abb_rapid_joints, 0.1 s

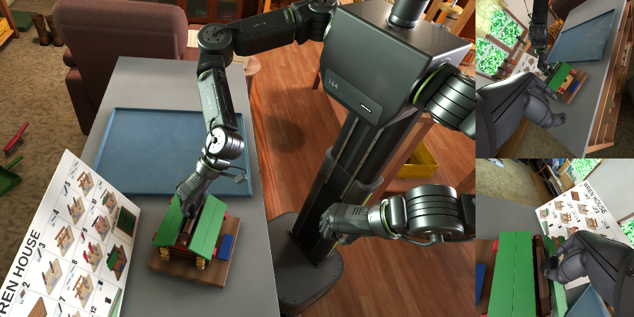R joints 77 22 -104 90 38 -60 81, 577 -21 175, 2 -1 -100, 99 13 2, 8, tips 13 25 104, 13 54 105, 5 37 55, -8 35 49, -18 33 44. L joints 111 84 -115 126 105 -51 -31, 408 256 326, 4 1 -100, -42 91 -1, 17, tips 12 -18 104, 12 -60 105, 6 -36 62, -8 -34 55, -18 -33 50. Torso joints 918. Base. Camera 793 385 861, -44 -53 -72, -83 55 11
T_ROB_R: MoveAbsJ [77.4,22.3,-103.7,90.0,37.5,-60.0,80.5], vmax, fine, tool0;
T_ROB_R: g_MoveTo 7.7;
T_ROB_R: Set_thumb [12.6,25.1,104.0];
T_ROB_R: Set_index [13.1,54.2,104.9];
T_ROB_R: Set_middle [5.2,36.6,54.8];
T_ROB_R: Set_ring [-8.4,34.8,48.9];
T_ROB_R: Set_little [-17.8,33.0,44.4];
T_ROB_L: MoveAbsJ [111.1,84.0,-114.9,125.9,105.4,-51.1,-31.0], vmax, fine, tool0;
T_ROB_L: g_MoveTo 17.3;
T_ROB_L: Set_thumb [12.4,-18.5,104.0];
T_ROB_L: Set_index [12.3,-60.4,105.4];
T_ROB_L: Set_middle [5.6,-36.3,62.3];
T_ROB_L: Set_ring [-8.5,-34.2,55.2];
T_ROB_L: Set_little [-18.1,-32.9,50.1];
Set_torso [917.6];
Set_base [0.0,0.0,0.0];

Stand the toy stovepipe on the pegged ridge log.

T_ROB_R: MoveAbsJ [77.1,22.2,-103.7,89.8,37.2,-59.8,80.7], vmax, fine, tool0;
T_ROB_R: g_MoveTo 0.0;
T_ROB_R: Set_thumb [13.6,30.1,103.0];
T_ROB_R: Set_index [14.1,49.2,103.9];
T_ROB_R: Set_middle [5.2,37.6,53.8];
T_ROB_R: Set_ring [-8.4,34.9,48.7];
T_ROB_R: Set_little [-17.8,34.0,44.4];
T_ROB_L: g_MoveTo 17.1;
T_ROB_L: Set_thumb [12.2,-18.3,104.0];
T_ROB_L: Set_index [12.1,-60.5,105.4];
T_ROB_L: Set_middle [5.6,-36.4,61.7];
T_ROB_L: Set_ring [-8.5,-34.2,54.7];
T_ROB_L: Set_little [-17.6,-32.9,50.0];
Set_base [-0.1,0.2,0.0];
